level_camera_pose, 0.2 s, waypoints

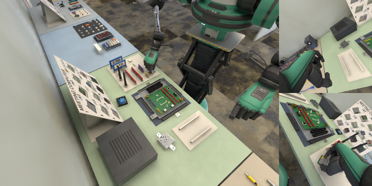R 54 687 730, -1 100 0, -49 0 -87, 12, tips 15 28 124, 15 66 125, 7 44 71, -10 41 63, -21 40 57. L 337 489 273, -1 100 0, 74 1 67, 24, tips 17 -20 107, 16 -74 108, 6 -44 74, -10 -40 66, -21 -39 59. Base. Camera 703, -4 79 61, 100 5 0
R513672433499600500451500413012t500500500i500500500m500500500r500500500l500500500 L584622318499600500574501567024t500500500i500500500m500500500r500500500l500500500 B500500500

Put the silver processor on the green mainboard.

R514672433500600500466500406011i500499500m500500501l500500501 L584622318499600500574501567025
